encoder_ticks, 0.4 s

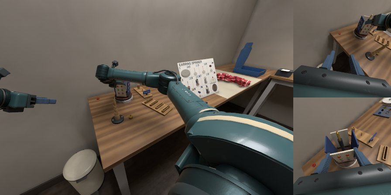R joints 93 39 -88 74 -143 89 84, 667 -380 1016, 52 -62 -59, -77 -64 0, 69. L joints 70 3 -28 60 -119 74 -29, 669 -24 1041, 40 -72 -57, -87 -49 0, 45. Torso joints 329. Base. Head -45 31. Camera 93 -64 1281, 61 -61 -51, -71 -70 0
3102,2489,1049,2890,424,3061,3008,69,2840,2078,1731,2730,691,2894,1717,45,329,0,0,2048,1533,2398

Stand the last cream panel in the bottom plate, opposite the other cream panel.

3095,2603,1064,3010,450,2946,2906,59,2840,2078,1731,2731,691,2894,1718,45,329,0,0,2048,1535,2398
